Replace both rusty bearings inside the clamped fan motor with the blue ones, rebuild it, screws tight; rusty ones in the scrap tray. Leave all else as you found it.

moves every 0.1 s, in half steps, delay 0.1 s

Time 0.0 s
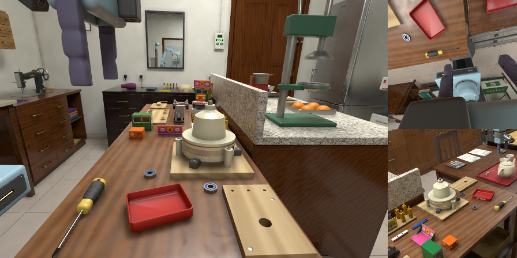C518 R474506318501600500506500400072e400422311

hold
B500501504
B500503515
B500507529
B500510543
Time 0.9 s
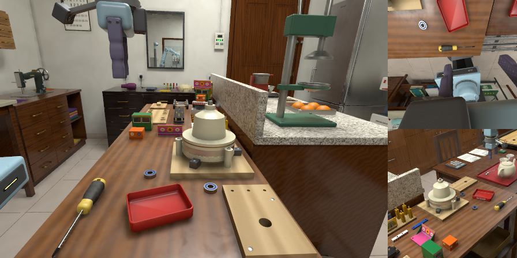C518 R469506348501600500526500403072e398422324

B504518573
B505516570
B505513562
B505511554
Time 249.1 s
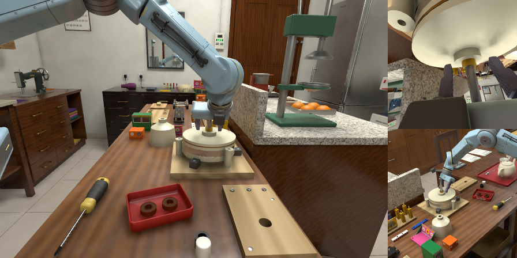C518 R522549402506584554401500511051e451461371

R541494430490522503500
R553504413487532503483
R560516405484540505500
R558526406482544507489
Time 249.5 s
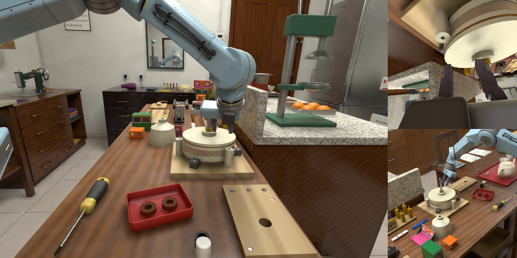C518 R531548386514588545405500530027e454465368

R556536411482544507500
R553542413484542508500
R548548420485538510500
R541550430488532507500
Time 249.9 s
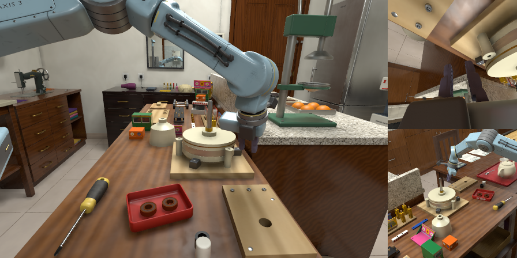C518 R542555369519593530417500556021e458474366

R531544449491522505500
R522538464495514504500
R510532484
R503528495
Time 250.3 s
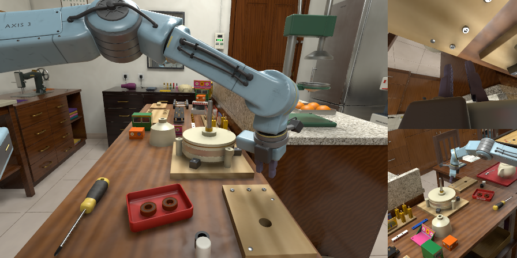C518 R549566356519596520429500570021e464489360

R500516500
R500506500
hold
hold
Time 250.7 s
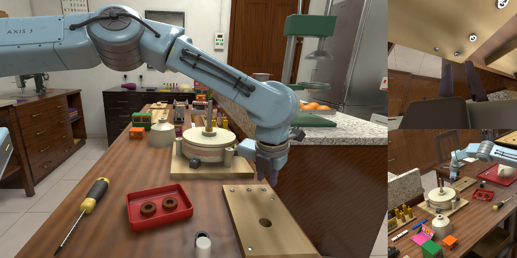C518 R549569356519596520429500570021e464491359

R498508501
R497518503
R497522503
R498520501
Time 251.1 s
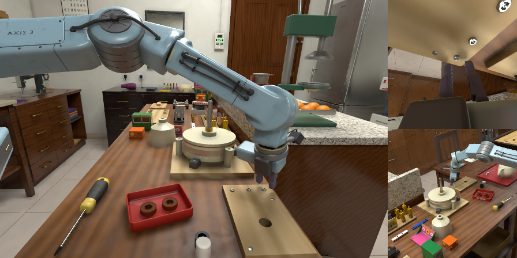C518 R549571356519596520429500570021e464492360

R498512501
R500504500
hold
hold
R500502500
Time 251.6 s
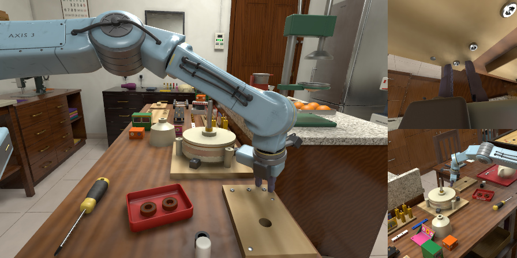C518 R549573356519596520429500570021e465493360

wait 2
R497502503500500500494
R495502504500500500487
R495502504
hold
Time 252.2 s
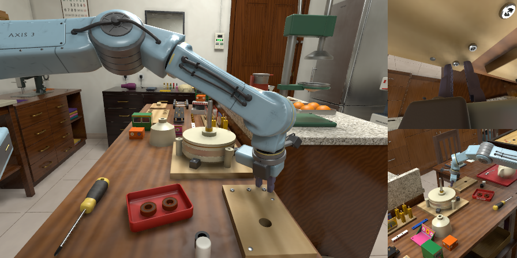C518 R548573357519596520429500570010e464492360

hold
hold
R500502500500500500497
hold
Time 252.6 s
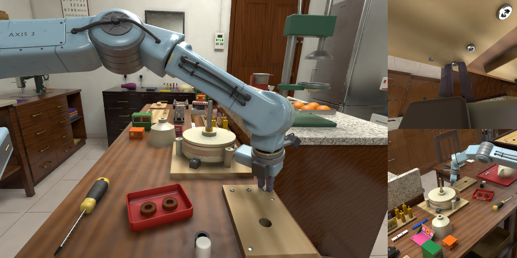C518 R548573357519596520429500570010e464492360

hold
R500490500
R500478500
R500472500
R500472503
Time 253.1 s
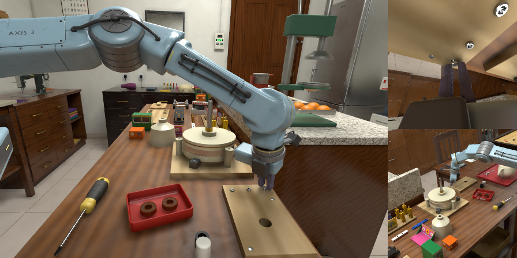C518 R548571357519596520429500570010e464491361

R494462518500498500500
R489448537500496500500
R484436559500494500500
R479432576500490500500e471456550
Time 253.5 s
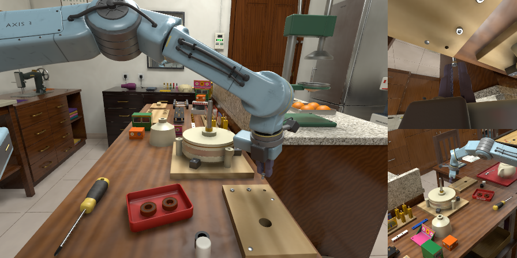C518 R547563361519596520428500569010e462484364

R475432587500488500500
R472436592500488500500
R472444595500486500500
R471454598498486501500
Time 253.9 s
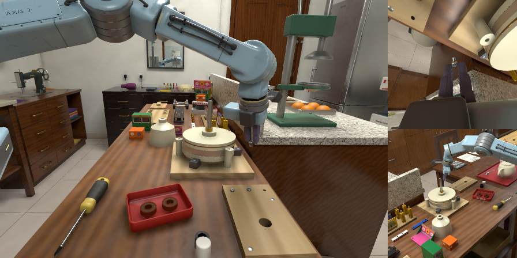C518 R541547381518596522422500562010e453473377

R472464605498486501500
R470474609500484500500
R469490608501486502500
R469504605500488500500
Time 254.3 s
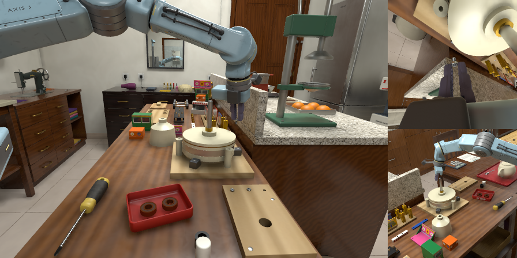C518 R535540404515596523415500553010e448472386

R469524605500488500500
R473538594500490500500
R480550568501492502500
R489554540502494499500
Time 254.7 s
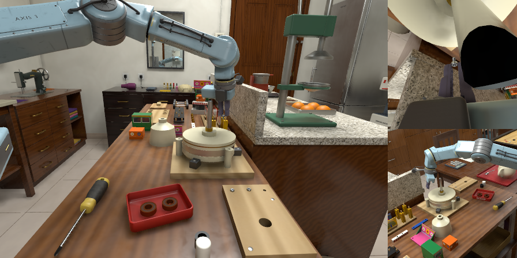C518 R529544423513596524411500547010e445478392

R495546517
R498534507
R500516500
R500504500
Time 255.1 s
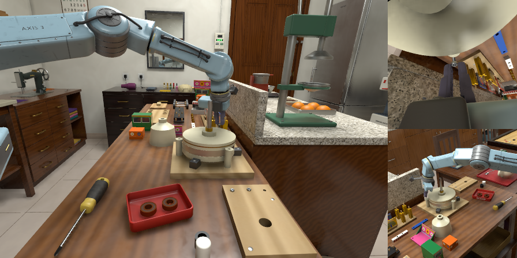C518 R527554429513596525410500544010e445484395

hold
hold
R502504499
R500508497
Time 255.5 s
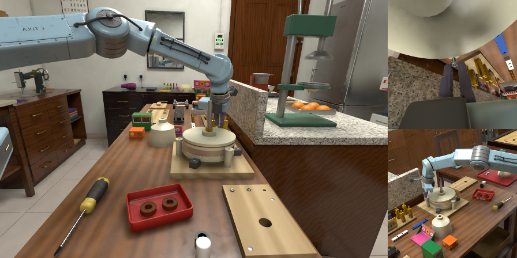C518 R527555429513596525410500544010e445484395

R500512497
R500510500
R500506500
hold
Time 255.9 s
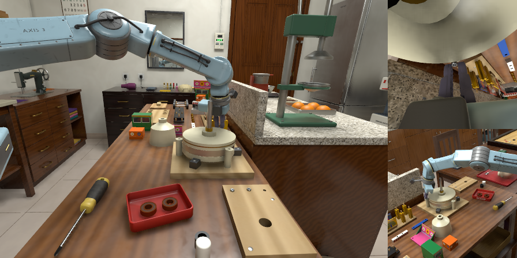C518 R528557429513596525410500544010e445485395

hold
hold
R500506500
R500510500
R500510500
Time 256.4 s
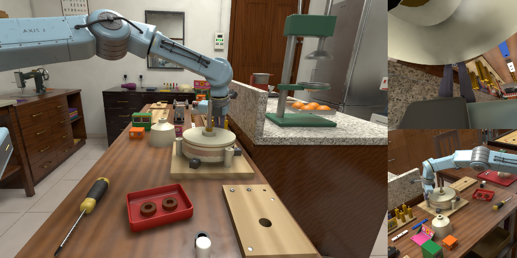C518 R527558429513596525410500544010e445485395

hold
hold
R502504499498510501500
R502502499498520501500
R500502497500522500500
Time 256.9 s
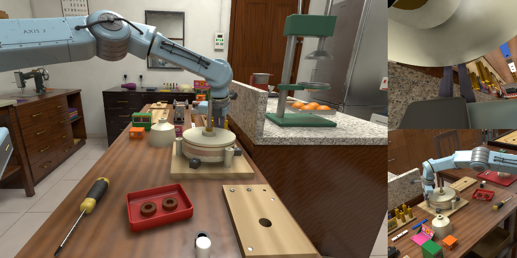C518 R528558429513596524412500547010e445486395

R502502499500522500500
R502500499500514500500
R500496500
hold
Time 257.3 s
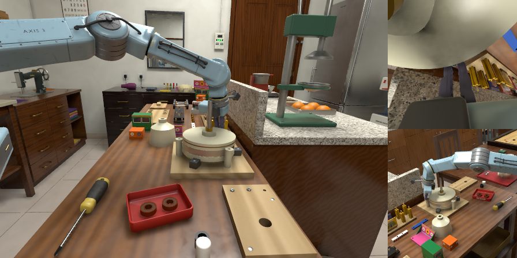C518 R528558428516596522419500559010e444486397

hold
hold
R500498500500500500509
hold
hold
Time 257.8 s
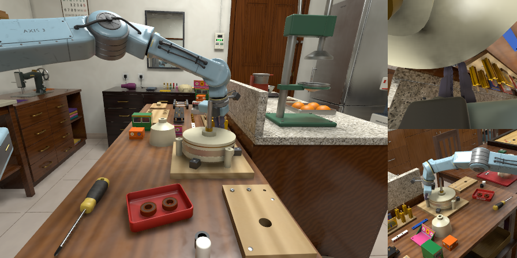C518 R528558428516596522419500559018e444485397

hold
R500502500
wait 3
R502498499
R503494497
R503484497
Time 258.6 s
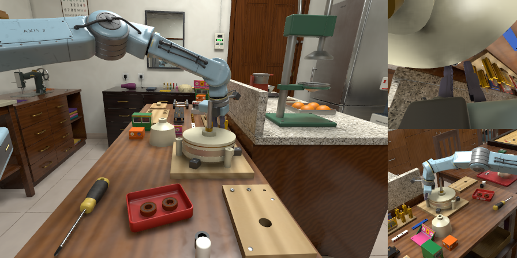C518 R528557428516596522419500559019e444485397

R503472495500498500500
R510458481500486500500
R519446464500470500500
R529438440500450500500
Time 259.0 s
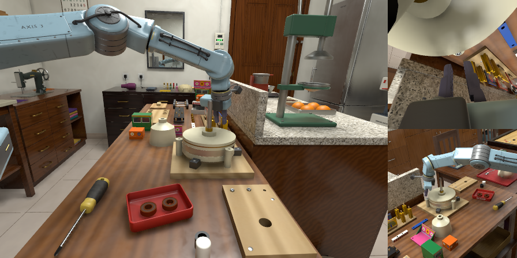C518 R530549424514596524413500550019e446481392

R529436425498434501500
R525444405498420501500
R516460396498410501503e555504393
R507480394498406501503e549508393
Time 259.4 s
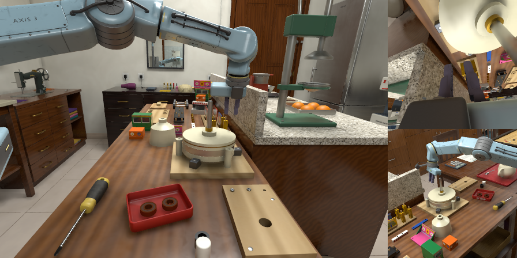C518 R535538408501597526400500504019e454479379

R499494388500404500500e543510403
R492516388500404500500e531514418
R486536398500404500500e524518429
R482554399500402500500e518512439
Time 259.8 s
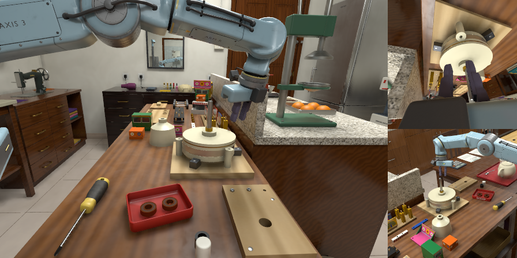C518 R534539385485597520421501438022e462481359

R475566406497404500500e509500454
R470578419497412500500e504492463
R466584427500422500500e502488467
R469582440500438500500
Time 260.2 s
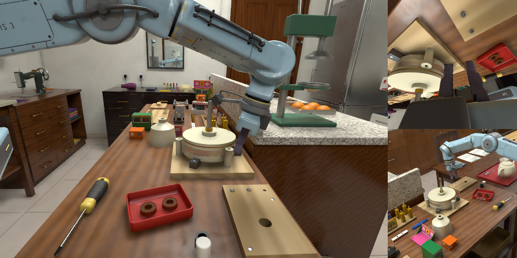C518 R528556363476597504484500401022e465481346

R476570458499456498500
R486552480499476498500
R494538492500490500500
R499520498
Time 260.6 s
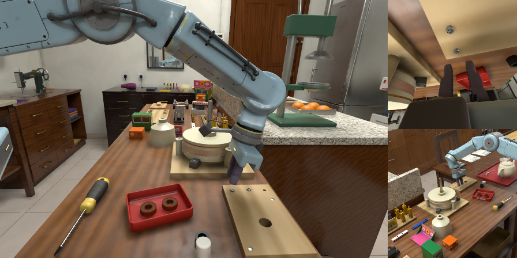C518 R525567358476597499506500400022e465481344

R500508500
hold
hold
R500508500
R500516500
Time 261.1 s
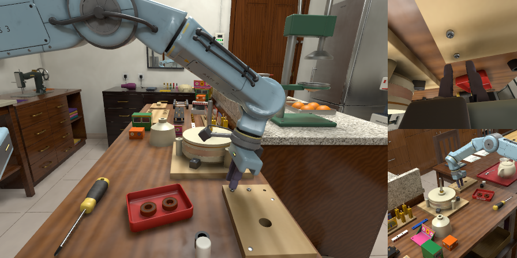C518 R525569358476597499506500400022e466483344

R499522498
R500520497
hold
R500504500
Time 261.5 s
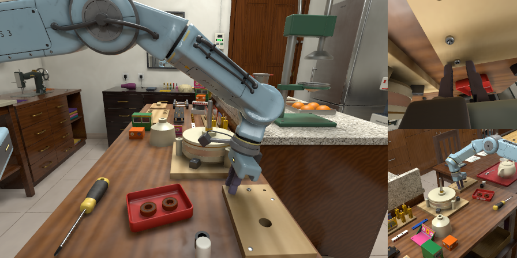C518 R525573357476597499506500400022e466486344

hold
hold
R500502500
hold
R500504500
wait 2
R500502497500500500490
R502502493500500500490
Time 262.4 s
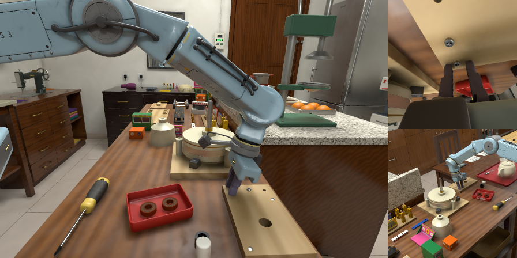C518 R525573357476597499506500400022e466486344

R502502493500500500490
R500502497500500500492
hold
R500502500500500500497
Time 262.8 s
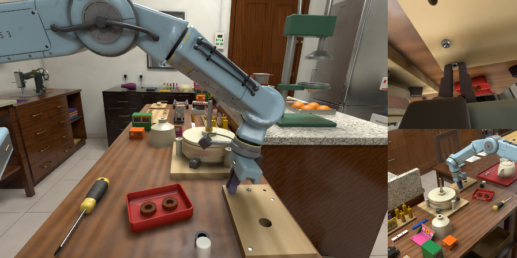C518 R525573356476597498506500400010e467486343

hold
R500502500500500500497
hold
hold
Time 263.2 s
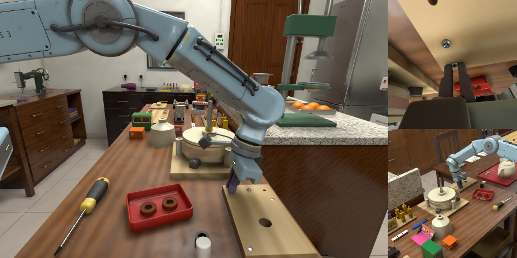C518 R525573356476597499506500400010e467486343

R500490500
R500478500
R501472502
R497476503
R479476509
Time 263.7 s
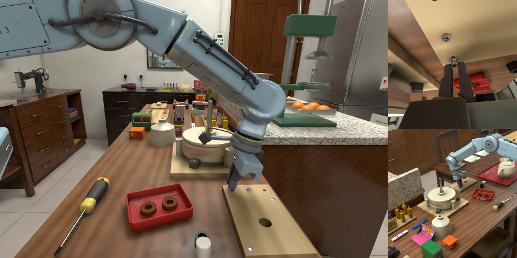C518 R525569356476597499506500400010e466482343

R457476517
R434472533
R420470547
R417466560
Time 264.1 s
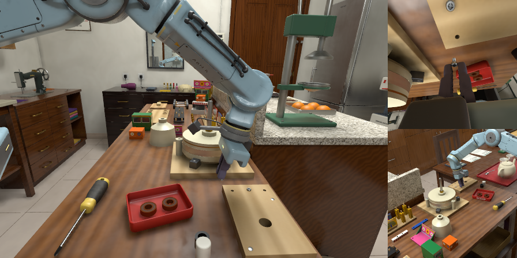C518 R514563362476597499506500400010e460466345

R420468570
R431470577
R437470587
R449474593e474474544
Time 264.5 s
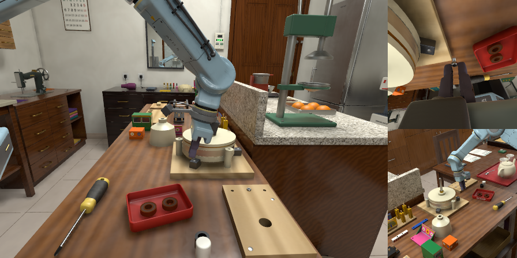C518 R500557375476597499506500400010e454456351

R459476595e478486546
R472480590500498500500e484498549
R481484585e487506547
R492492569
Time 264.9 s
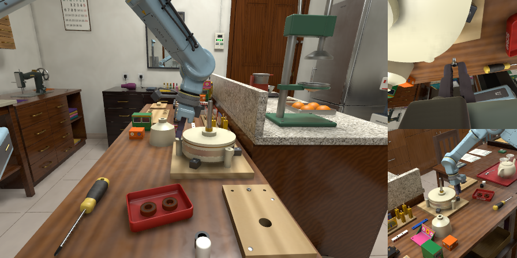C518 R491552395476597498506500400010e449452362

R497502547
R501514523
R501520507
R500516500
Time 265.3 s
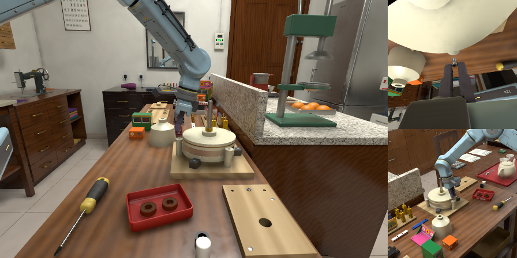C518 R489552406476597498507500400010e448455368

hold
hold
hold
R500504497
R502510496
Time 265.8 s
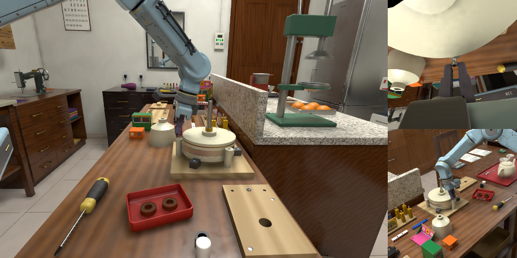C518 R489554406476597499507500400010e449456368

R503512497
R502510499
R500506500
hold
